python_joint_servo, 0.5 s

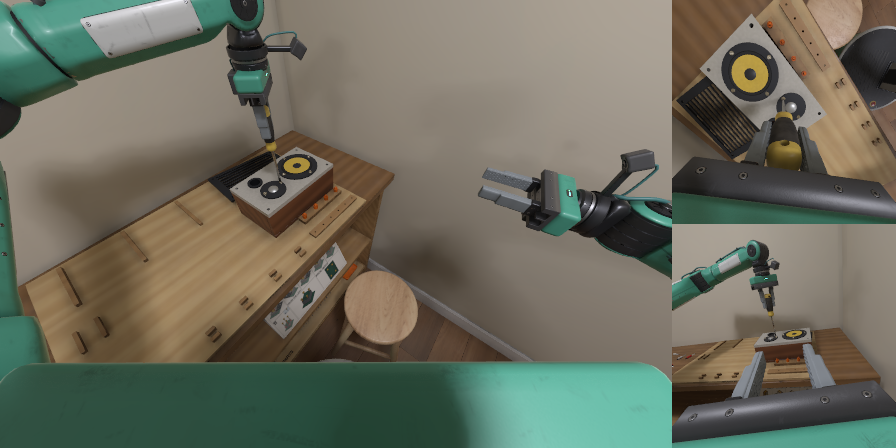R joints 111 101 -117 133 -3 27 86, 448 -283 268, 50 87 0, 87 -50 0, 48. L joints 113 32 -97 87 109 -96 -32, 623 155 282, 0 0 -100, -100 -5 0, 32. Torso joints 553. Base. Head 0 50. Camera 131 -1 538, 63 0 -77, 0 -100 0
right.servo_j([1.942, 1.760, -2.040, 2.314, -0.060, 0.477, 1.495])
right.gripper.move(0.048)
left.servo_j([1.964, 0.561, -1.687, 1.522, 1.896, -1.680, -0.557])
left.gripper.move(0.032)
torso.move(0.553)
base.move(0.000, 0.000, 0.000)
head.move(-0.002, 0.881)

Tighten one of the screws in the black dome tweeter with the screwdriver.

right.servo_j([1.942, 1.760, -2.039, 2.314, -0.060, 0.477, 1.496])
left.servo_j([2.036, 0.546, -1.794, 1.519, 1.960, -1.617, 0.524])
left.gripper.move(0.000)
